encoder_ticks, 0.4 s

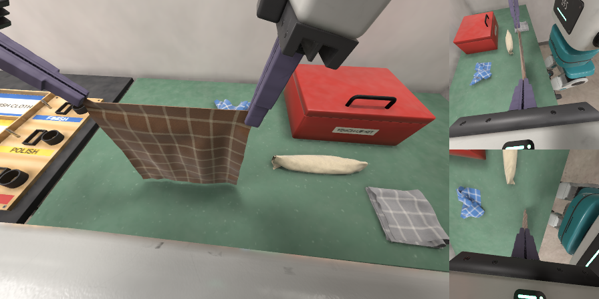R joints 143 25 -108 107 140 -73 -18, 337 -21 1094, 0 21 -98, -100 2 0, 2. L joints 141 83 -114 106 142 -93 124, 341 275 1110, -2 -67 -74, -100 2 1, 2. Torso joints 310. Base. Head 6 54. Camera 142 7 1269, 58 6 -81, 10 -99 0
3670,2336,817,3271,3644,1214,1846,2,3655,2987,752,3255,3667,986,3455,2,310,0,0,2048,2114,2667

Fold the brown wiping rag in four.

3635,2328,806,3236,3619,1212,1820,0,3618,2949,744,3213,3662,1011,3415,0,310,0,0,2048,2114,2667
